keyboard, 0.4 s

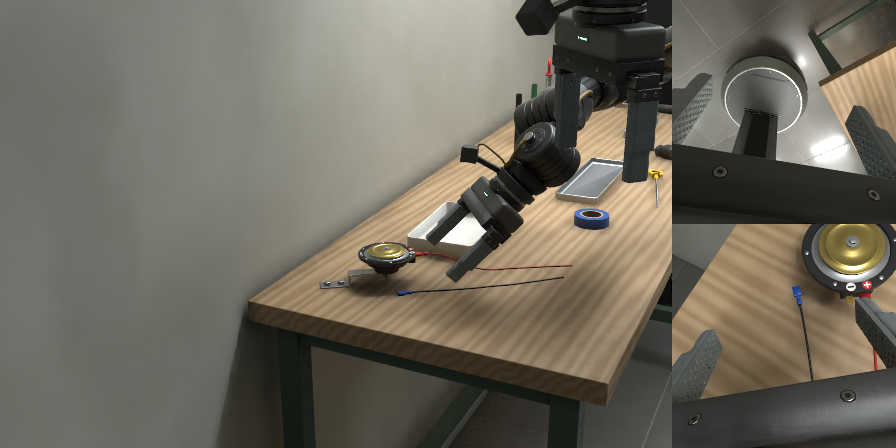R 147 508 1204, -71 70 -5, -15 -8 99, 110. L 239 233 788, 0 100 0, -27 0 96, 110. Camera 580, -1 35 94, 100 3 0

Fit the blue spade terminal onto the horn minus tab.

R> f2 s4 i2 q1
